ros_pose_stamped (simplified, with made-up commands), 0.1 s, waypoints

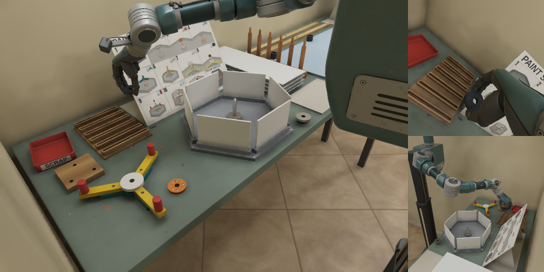R 686 -105 149, 0 1 -100, 99 -13 0, 38, tips 15 18 124, 23 70 125, 6 73 125, -10 43 56, -22 42 51. Base. Camera 58 377 529, 48 -64 -60, -82 -57 -5
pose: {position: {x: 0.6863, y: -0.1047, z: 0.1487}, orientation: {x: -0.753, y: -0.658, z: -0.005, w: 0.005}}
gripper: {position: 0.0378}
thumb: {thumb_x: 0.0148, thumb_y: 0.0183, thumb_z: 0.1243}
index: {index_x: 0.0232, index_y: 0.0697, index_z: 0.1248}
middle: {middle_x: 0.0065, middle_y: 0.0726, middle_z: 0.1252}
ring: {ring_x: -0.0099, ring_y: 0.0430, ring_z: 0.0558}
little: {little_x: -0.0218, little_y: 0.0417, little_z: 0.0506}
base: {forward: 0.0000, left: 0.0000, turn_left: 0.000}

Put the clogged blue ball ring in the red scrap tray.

pose: {position: {x: 0.6853, y: -0.1043, z: 0.1495}, orientation: {x: -0.753, y: -0.658, z: -0.005, w: 0.005}}
gripper: {position: 0.0224}
thumb: {thumb_x: 0.0174, thumb_y: 0.0442, thumb_z: 0.1181}
index: {index_x: 0.0217, index_y: 0.0586, index_z: 0.1218}
middle: {middle_x: 0.0061, middle_y: 0.0588, middle_z: 0.1204}
ring: {ring_x: -0.0104, ring_y: 0.0426, ring_z: 0.0558}
little: {little_x: -0.0214, little_y: 0.0415, little_z: 0.0507}
base: {forward: 0.0045, left: -0.0016, turn_left: 0.014}
